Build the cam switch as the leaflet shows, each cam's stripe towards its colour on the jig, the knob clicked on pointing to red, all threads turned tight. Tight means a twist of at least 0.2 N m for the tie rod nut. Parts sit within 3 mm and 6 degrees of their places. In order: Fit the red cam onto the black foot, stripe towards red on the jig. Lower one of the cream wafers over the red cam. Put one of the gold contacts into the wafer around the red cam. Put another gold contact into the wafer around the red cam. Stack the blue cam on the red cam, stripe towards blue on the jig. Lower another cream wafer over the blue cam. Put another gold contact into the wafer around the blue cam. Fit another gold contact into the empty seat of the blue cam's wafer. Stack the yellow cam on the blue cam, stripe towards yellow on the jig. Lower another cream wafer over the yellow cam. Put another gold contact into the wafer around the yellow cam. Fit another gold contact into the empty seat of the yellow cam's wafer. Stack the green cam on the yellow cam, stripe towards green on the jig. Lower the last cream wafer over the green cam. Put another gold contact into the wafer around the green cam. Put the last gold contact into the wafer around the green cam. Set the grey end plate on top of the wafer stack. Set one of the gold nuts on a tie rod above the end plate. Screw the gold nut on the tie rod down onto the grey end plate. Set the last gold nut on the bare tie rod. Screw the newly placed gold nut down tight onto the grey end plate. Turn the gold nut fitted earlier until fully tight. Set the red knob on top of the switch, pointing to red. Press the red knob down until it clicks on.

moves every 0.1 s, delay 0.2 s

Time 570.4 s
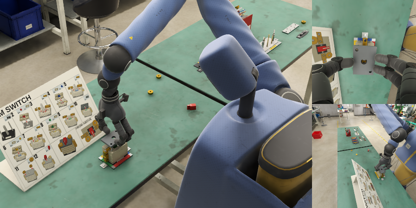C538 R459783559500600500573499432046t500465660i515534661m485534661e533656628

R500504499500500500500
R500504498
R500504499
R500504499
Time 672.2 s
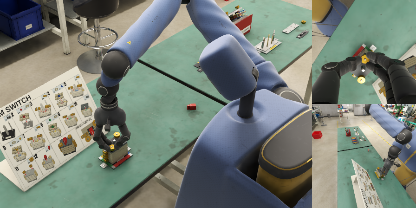C538 R458784550500600499400500510009t500483676i515515677m485516677e525668631

R500489499501482500500t500498500i500501500m500502500e504489496
R500495499501466500500t500490501i500508501m500508501e503490496
R500499499500456500500m500508501e503492497
R500499499500452500500i500507500m500506500
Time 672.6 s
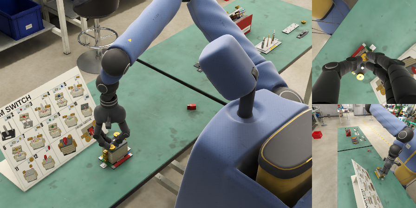C538 R458781550500600500400500499008t500484676i515515677m485515677e526664630

R499499500500451500500m500503500
R499499500500451500500i500502500e504492497
R499499499500451501500
R500499499500451501500e504490495
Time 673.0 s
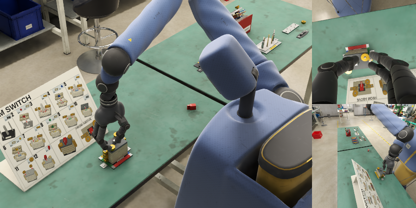C538 R458781551500600500424500435024t500476677i515523678m485522678e527661628

R499499499500451500500
R499499498500451500500
R499499498500451500500e502492495
R499499499500451501500
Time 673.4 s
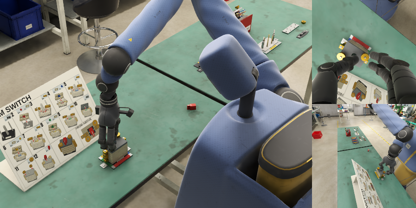C538 R458780551500600500487500401025t500475677i515524678m485523678e528656626

R499499498500451501500e502490493
R499499498500452501500
R499498498501451501500
R499499498501451500500e501491492
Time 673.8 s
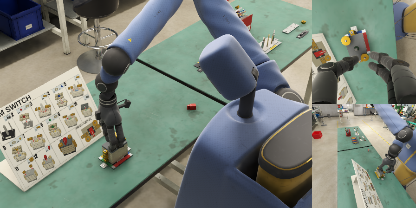C538 R457781551500600499557499418025t500475677i515524678m485523678e529652623

R500500498500451500500
R500499497500453500500e502490492
R500499498500456500500
R500502497500468500500
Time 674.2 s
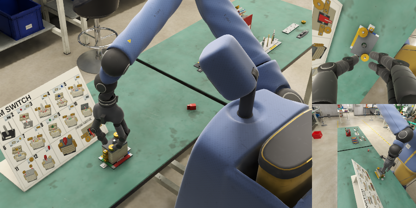C538 R457781550500600499597500477025t500475677i515524678m485523678e530648619

R500506498500485500500
R500508499
R500508499e497504501
R500505499
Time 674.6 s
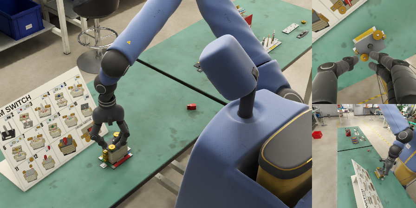C538 R457782550501600500597500523025t500475677i515524678m485523678e529646617

hold
R500499498
hold
Rt500501500i500499500m500499500
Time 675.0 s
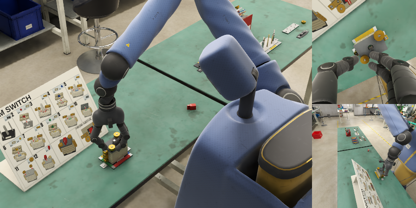C538 R457784550501600499597500523025t500475677i515524678m485523678e528646617

Rt500505500i500495500m500495500
hold
Rt500505500i500495500m500495500
Rt500501500i500495500m500495500
Rt500499500i500495500m500495500
Rt500502500i500499500m500499500
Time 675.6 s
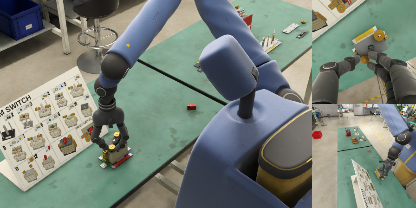C538 R457785550501600499597500523017t500479677i515519678m485519678e528647617

Rt500517493i500490495m500490495
Rt500530485i500480490m500480490
Rt500536480i500473487m500474487
Rt500533482
Rt500523487i500477489
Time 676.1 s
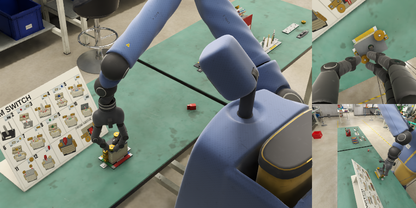C538 R457785550501600499597500523010t500483676i515516677m485514677e528647617

R500503499500500500500
Rt500524486
hold
hold
